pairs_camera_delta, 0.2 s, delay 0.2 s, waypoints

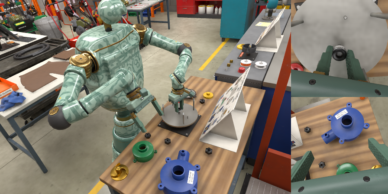R 29 101 862, 53 83 17, -61 51 -60, 110. L 198 69 1207, 14 82 56, -79 43 -43, 28. Base. Camera 1717, -13 -81 -57

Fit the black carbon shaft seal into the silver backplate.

R: position x=+1 y=-1 z=+0 rotation rx=+0.0 ry=-0.2 rz=-0.1 | L: position x=+3 y=+18 z=+12 rotation rx=-0.1 ry=+0.0 rz=+0.1 grip=-28 | base forward=+0 left=+1 turn_left=+0.0
